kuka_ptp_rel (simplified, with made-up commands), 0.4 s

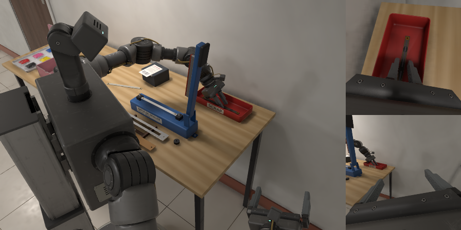R joints -23 43 62 129 -59 19 -129, 400 -451 1030, 84 54 -7, 53 -78 32, 110. L joints 81 27 -97 62 -44 12 -128, 712 162 805, 30 -50 -81, -95 -27 -18, 23. Torso joints 663. Base. Camera -37 -705 1683, 36 68 -64, 86 -51 -6

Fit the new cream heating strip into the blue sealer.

R: PTP_REL {A1 0.01, A2 0.01, A3 0.00, A4 0.06, A5 0.01, A6 -0.04, A7 0.06}
L: PTP_REL {A1 3.01, A2 2.58, A3 1.29, A4 5.34, A5 -3.11, A6 -1.04, A7 2.91}
L: GRIP(30.7)
